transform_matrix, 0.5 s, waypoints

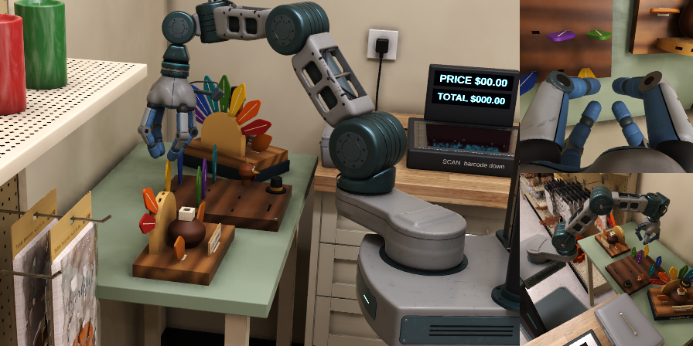R 535 -371 148, 9 16 -98, 84 51 16, 30, tips 0 -24 157, 24 0 158, 0 24 158, -24 0 157. Camera 461 1396 721, -7 -94 -33, -100 6 4
matrix: -0.531 0.842 0.095 0.535 0.843 0.514 0.157 -0.371 0.083 0.163 -0.983 0.148; gripper: 0.030; thumb: 0.000 -0.024 0.157; index: 0.024 0.000 0.158; middle: 0.000 0.024 0.158; ring: -0.024 0.000 0.157

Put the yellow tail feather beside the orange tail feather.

matrix: -0.528 0.838 0.137 0.527 0.845 0.503 0.182 -0.406 0.083 0.212 -0.974 0.131; gripper: 0.029; thumb: 0.000 -0.024 0.158
